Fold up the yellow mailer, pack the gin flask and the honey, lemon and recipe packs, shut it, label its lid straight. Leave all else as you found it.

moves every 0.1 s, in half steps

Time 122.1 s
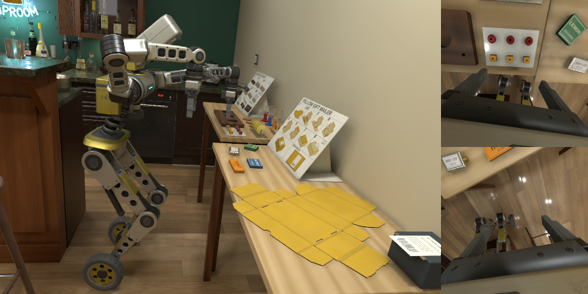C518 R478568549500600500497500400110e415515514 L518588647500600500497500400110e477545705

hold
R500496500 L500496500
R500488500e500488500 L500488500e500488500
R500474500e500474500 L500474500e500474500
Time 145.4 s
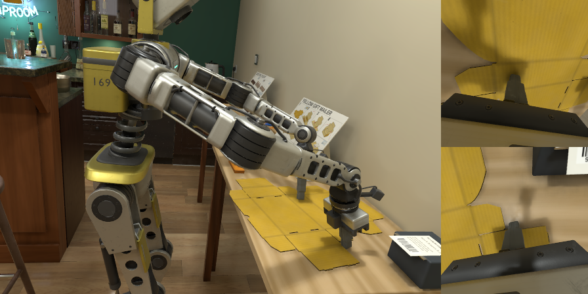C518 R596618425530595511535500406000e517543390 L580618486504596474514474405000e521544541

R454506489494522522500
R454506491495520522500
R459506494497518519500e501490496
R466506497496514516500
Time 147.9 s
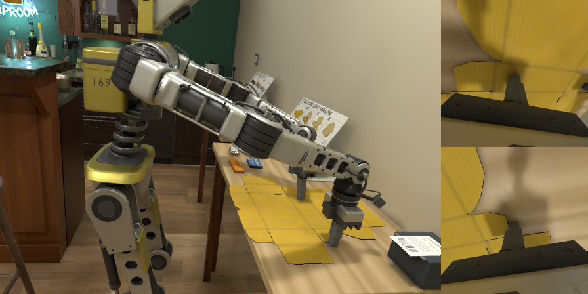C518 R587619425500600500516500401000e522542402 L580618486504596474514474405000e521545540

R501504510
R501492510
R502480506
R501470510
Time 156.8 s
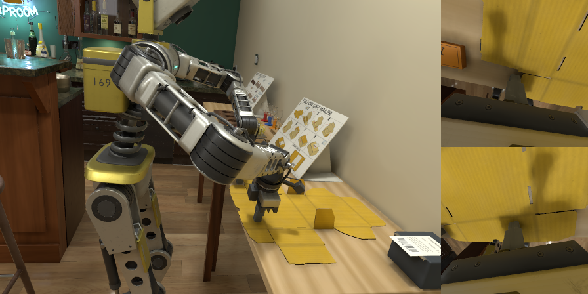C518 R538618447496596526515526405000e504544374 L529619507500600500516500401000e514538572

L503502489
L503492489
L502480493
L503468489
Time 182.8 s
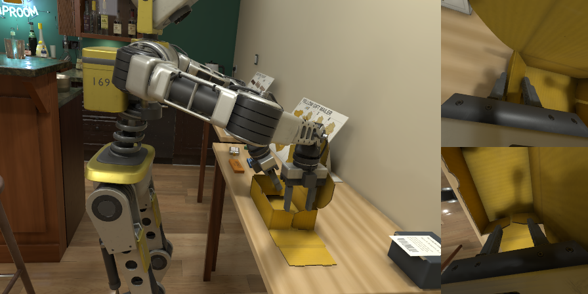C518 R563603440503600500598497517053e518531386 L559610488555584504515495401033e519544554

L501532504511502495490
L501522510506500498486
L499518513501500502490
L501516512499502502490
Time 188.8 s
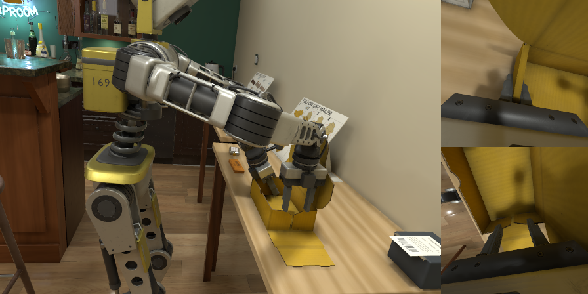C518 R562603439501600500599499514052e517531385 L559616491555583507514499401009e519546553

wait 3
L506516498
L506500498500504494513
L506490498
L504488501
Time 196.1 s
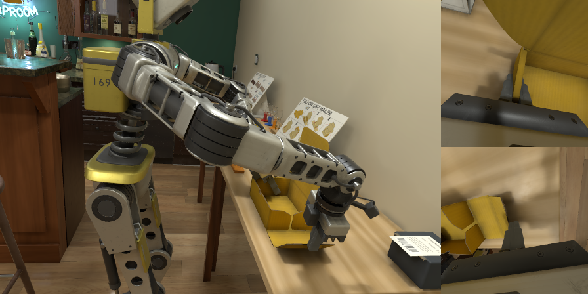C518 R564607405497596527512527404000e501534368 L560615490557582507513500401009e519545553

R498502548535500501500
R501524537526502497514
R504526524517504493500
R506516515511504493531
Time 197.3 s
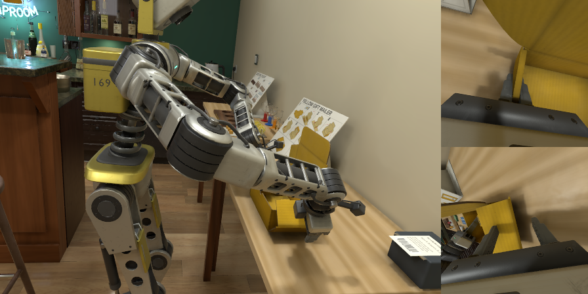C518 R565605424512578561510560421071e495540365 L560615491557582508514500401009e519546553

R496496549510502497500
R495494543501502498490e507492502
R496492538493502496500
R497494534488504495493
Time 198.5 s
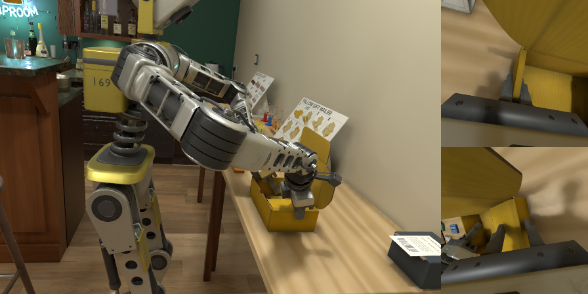C518 R564604441527586543513541410042e501535368 L560615491557582508514500401009e519545553

R507524502458506476500 L495510497500502500500
R506526500466506474500
R506526498472506474500
R505526497476504473500
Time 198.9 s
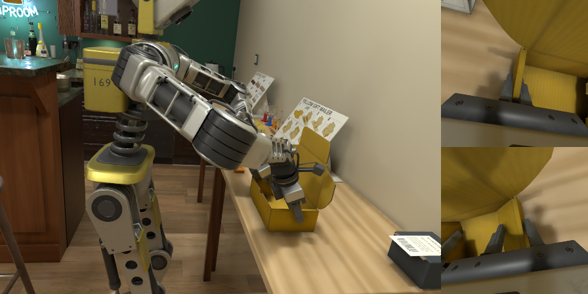C518 R565609442544588519514514402042e505538372 L560615491557582508514500401009e519546553

R505526495479502475489
R504524493485502481500
R506520490487500489490
R510512485483500492500
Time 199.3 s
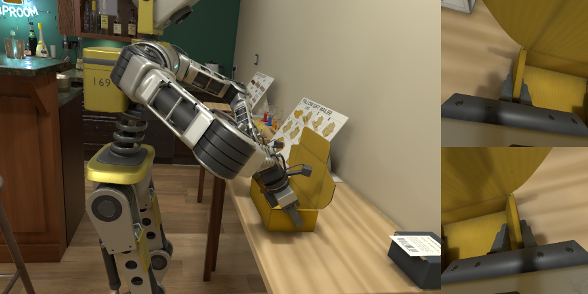C518 R566613440557582508514500401026e506542375 L560615491557582508514500401009e519545553

R516504481477500490492
R517502479470500487500e520500522
R517502479465502486500
R512502482475504490500
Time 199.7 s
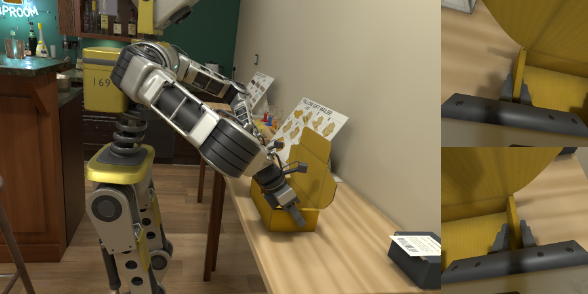C518 R567612439564577497515483403024e508543378 L560615490557582508515500401009e519546553

hold
R507504494492502500500
hold
R507504494496502501497
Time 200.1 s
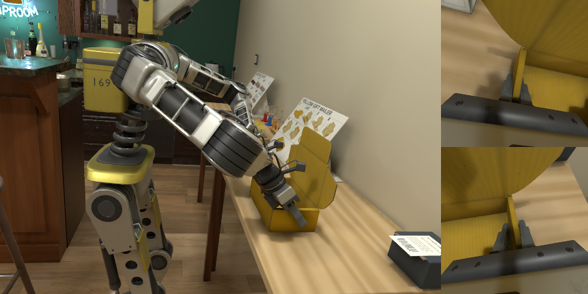C518 R568612438565576493514479403021e509543379 L560615490557582509515500401009e519546553

R507504494496502501504
hold
R505506497496502499504
R505512497
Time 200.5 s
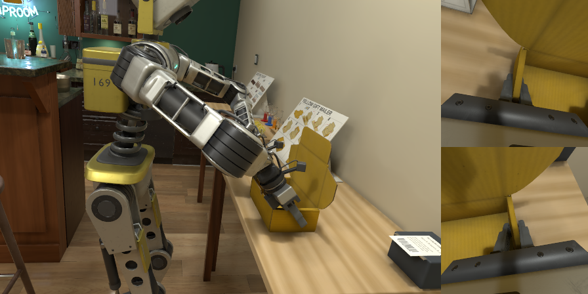C518 R568612438565576493514478403019e509543379 L560615491557582509515500401009e519546553

R505520497
R505530497
R505538495498502501500
R503542495
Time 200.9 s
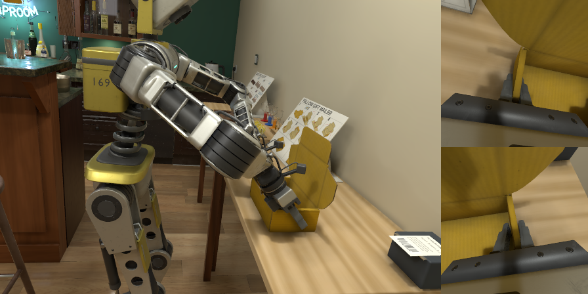C518 R568614438565575495515480403020e509544379 L560615491557582509515500401009e519546553

R502544493
R500544494492504502504
R500546494
R500546494
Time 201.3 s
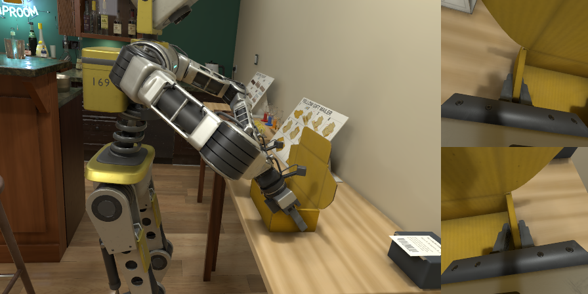C518 R568615437565576494515479403020e509544379 L560615491557582509515500401009e519546553

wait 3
R500542494496504499500
hold
hold
R501520496494504500512 L495508497
R501502498496504499500 L493504496500502500521
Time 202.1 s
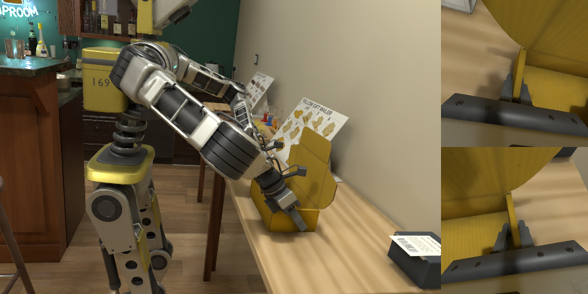C518 R568615437564577494515480403020e509544379 L560615491557582509515500401009e519546553

R500494500507504502500
R499486502522504506500e489484480 L495500497
R492476502527504509500 L498480499
R488462503525502510500 L500456500
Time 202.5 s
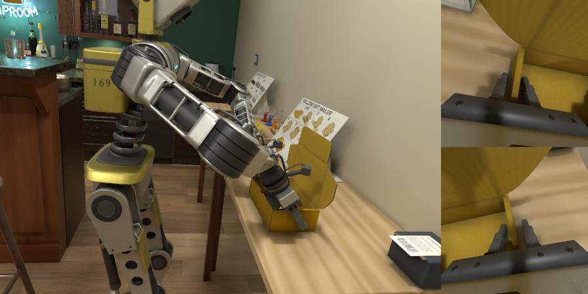C518 R567612438559581502514493401032e507542376 L559614490556582508514500401030e519545553

R490442503516500506500 L500430500e510460514
R498426501505498503500 L499418502500502500540e510452516
R503434495499492502500 L493434520501504502540
R501452489493482504518 L488460547503510503530
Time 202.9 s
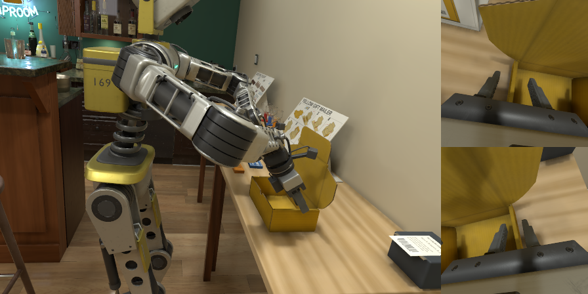C518 R566600438557582508515500401032e504534371 L559600491557582507513500401059e521537558

R499472488486464510500 L479486576506524509500
R497484488479444516500 L472500598509538512500e452462610
R497492490476434519500 L468508608512548515500
R497492490475434517500 L467510604515552517500
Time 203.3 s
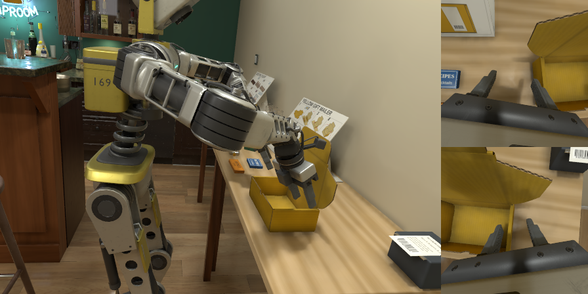C518 R566594435543589515551490414050e503527369 L553597511551586499486507401074e511529579

R495494489475434517500 L468512597515554517500
R495494489476432519500 L469510595517556516500
R495492489476432519500e522476519 L469510595517558518500e428464563
R494492487476432519500 L469510595517560518500e433464551
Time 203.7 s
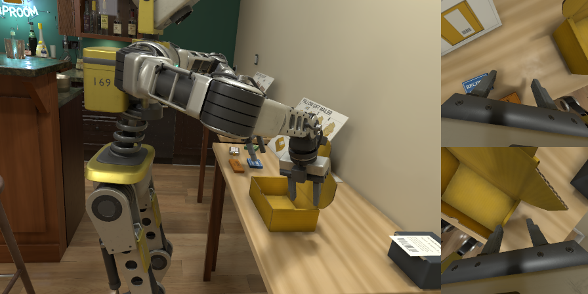C518 R565592433523596515586488451050e507523371 L546599532537592491447514416074e495522597

R496492485476434519500 L471510595517560518500e437476542
R495492481476434519500 L469510595517560518500
R499486473477438516500 L468510597517560518500
R502478462481446513500 L468510599517560518500
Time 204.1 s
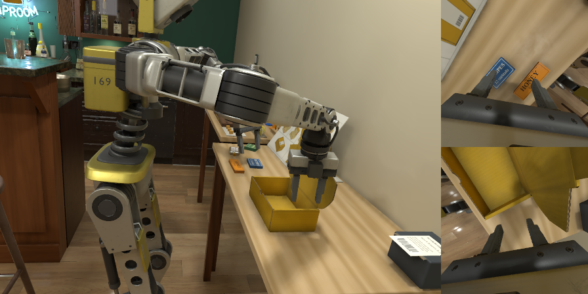C518 R564590429506600506600495493050e512519376 L540601550522597490418513444074e481518604

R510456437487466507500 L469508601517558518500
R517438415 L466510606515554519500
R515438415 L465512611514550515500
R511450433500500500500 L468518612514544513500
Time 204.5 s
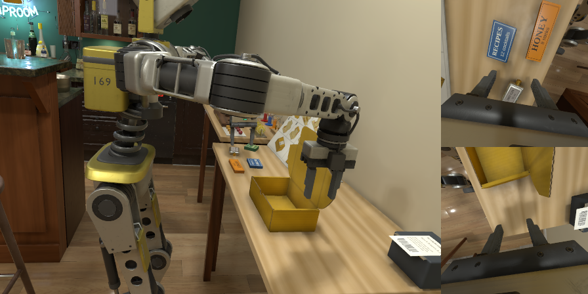C518 R566579413500600500599500514050e508515372 L532603576505600496401504488074e471519608

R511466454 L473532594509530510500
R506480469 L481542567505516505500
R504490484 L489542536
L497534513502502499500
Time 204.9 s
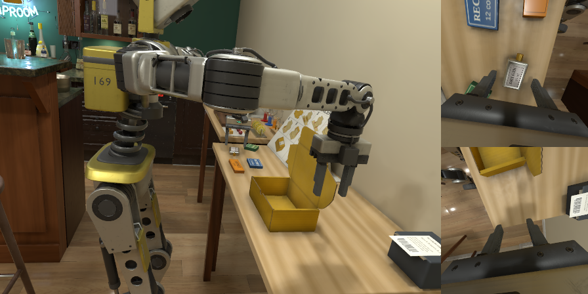C518 R568573406500600500599500514050e505514370 L528610590500600500400500502074e467521609

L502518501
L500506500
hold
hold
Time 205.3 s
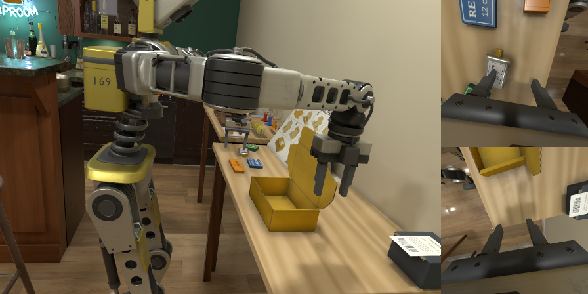C518 R568573406500600500599500514050e505514370 L528613591500600500400500503074e469521608

hold
hold
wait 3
L500472500
L500446500
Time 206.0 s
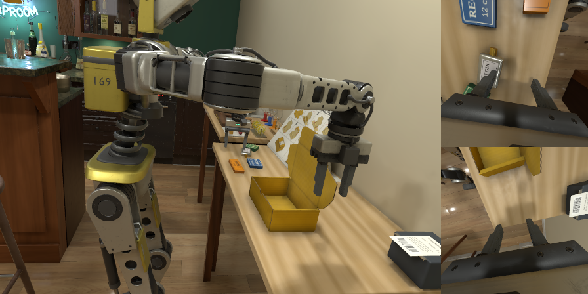C518 R568573406500600500599500514050e505514370 L528611591500600500400500503074e467521609

L500432500
L498434501
L500448500
L500466500
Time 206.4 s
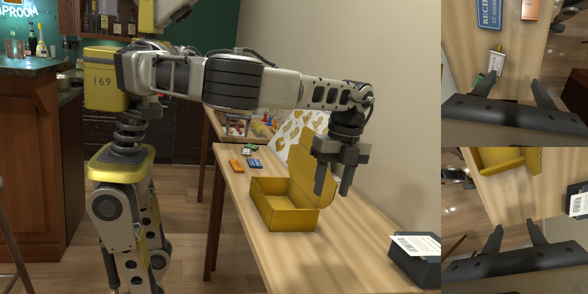C518 R568573406500600500599500514050e505514370 L528598591500600500400500503074e462519610

L500482500
hold
hold
hold
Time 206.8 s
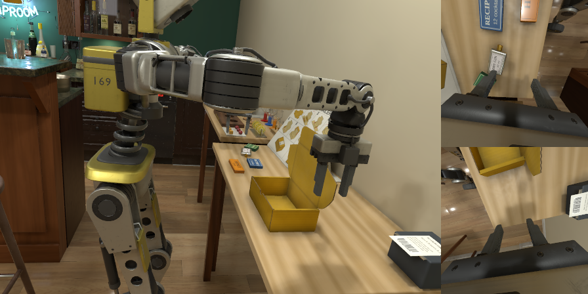C518 R568573406500600500599500514050e505514370 L528595591500600500400500503074e461519610

L523526502500506500500
L548552502500510500500
L558566501501512502500
L554564502500514500500
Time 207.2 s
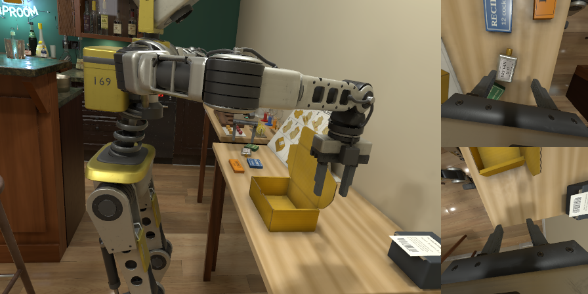C518 R568573406500600500599500514050e505514370 L537606591499600500401499510074e472520607

L537554500
L519540501499504498500e532504489
Re501492502 L506520500e515500494
L502504501
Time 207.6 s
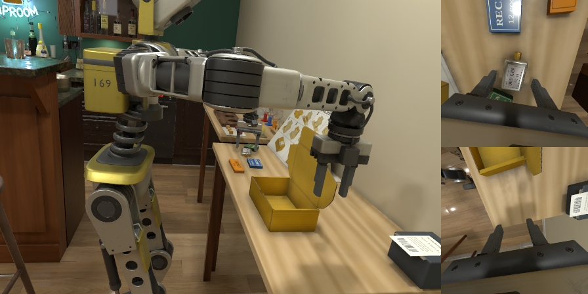C518 R568573406500600500599500514050e505514370 L541613591500600500401500513074e480522605

hold
hold
L502514499
L502528499
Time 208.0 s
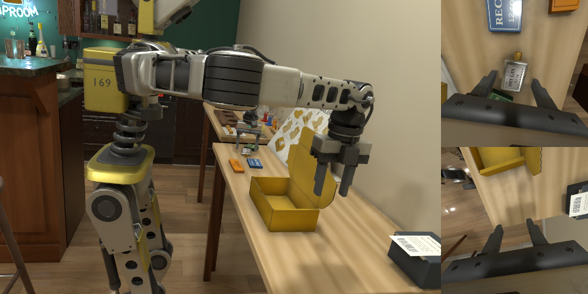C518 R568573406500600500599500514050e505513370 L541615592500600500401500513074e481522604

L500530500
L502520501
L500510500
hold
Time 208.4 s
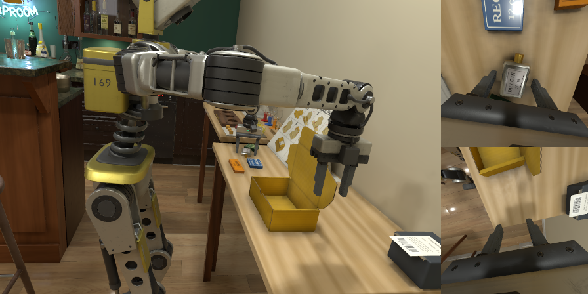C518 R568573406500600500599500514050e505513370 L542619592500600500401500513074e483524603

L500500500
L500500500500500500460
L500500500500500500460
L500500500500500500460
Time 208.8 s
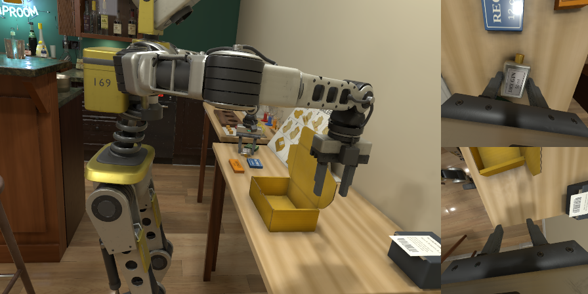C518 R568573406500600500599500514050e505513370 L542619592500600500401500513050e483524603

L500500500500500500460
L500500500500500500490
L500500500500500500490
L500500500500500500490
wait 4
L500468500
L501436496
L504406476
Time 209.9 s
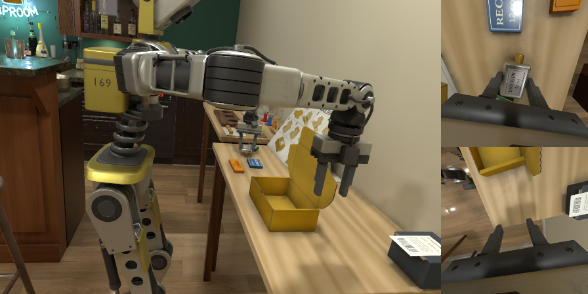C518 R568573406500600500599500514050e505513370 L542612591500600500401500513050e480522605

L505398449501498502500
L509422415501494502500e513474494
L513458385500492500500e544476480
L513484368500490500500
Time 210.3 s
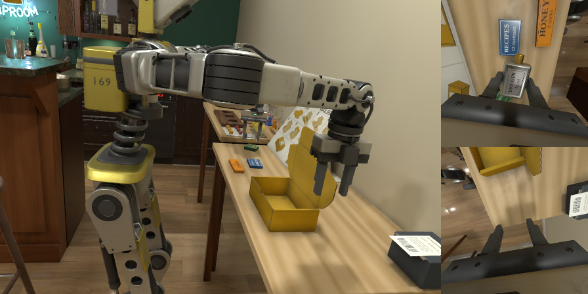C518 R568573406500600500599500514050e505512370 L543596574500600500400500510050e482516604

L512496366501488502500
L512502366498486501500
L514502366498484501500e578496444
L514502366500484500500e583496430
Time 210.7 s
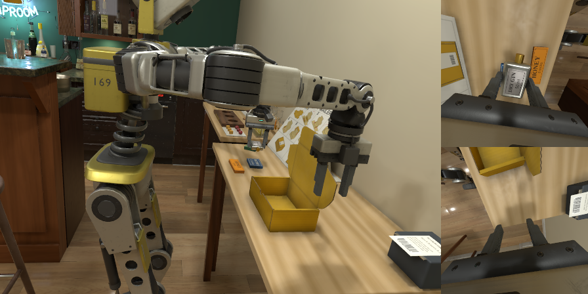C518 R568573406500600500599500514050e505513370 L546596546500600500400500499050e499516593

L514502366500486500500e580498421
L515502368499486498500e573500415
L515502368498488499500e567506408
L519500367498490501500e562510397
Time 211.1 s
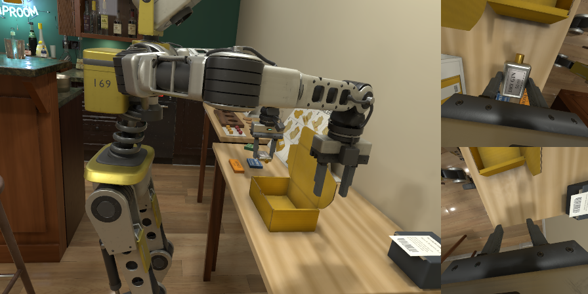C518 R568573406500600500599500514050e505513370 L549597517500600500401500489050e515516575

L519500367e555512388
L519502367500498500500e543518389
L520502371e532516386
L516504390e521512399
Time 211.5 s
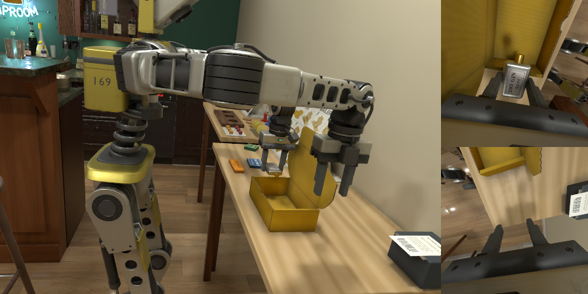C518 R568573406500600500599500514050e505513370 L553597488499600501401499486050e525519550

L514500413
L511498441
L506500461
L503500481
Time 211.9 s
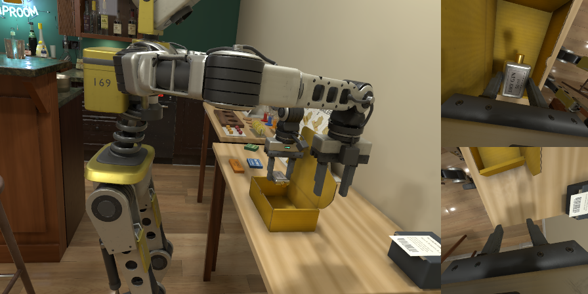C518 R568573406500600500599500514050e505513370 L555597474499600500401499486050e526521536

hold
hold
hold
hold
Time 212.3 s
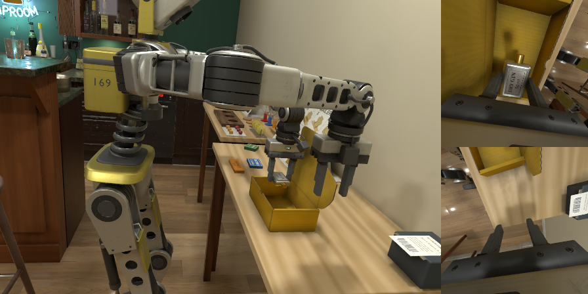C518 R568573406500600500599500514050e505513370 L555597473500600500401500487050e526521535

L500518500
L500540500
L500560500
L501570502
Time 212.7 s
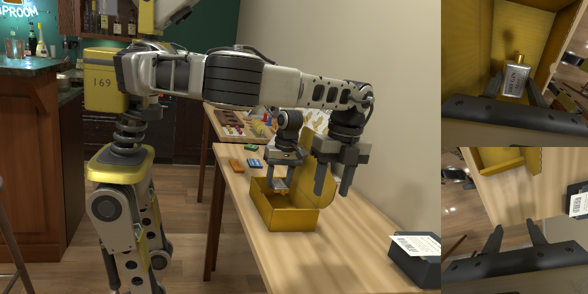C518 R568573406500600500599500514050e505513370 L555603473499600500401499487050e526526534

L498566501
L500552500499500498500
L500534500e497514490
L500522500500498500513
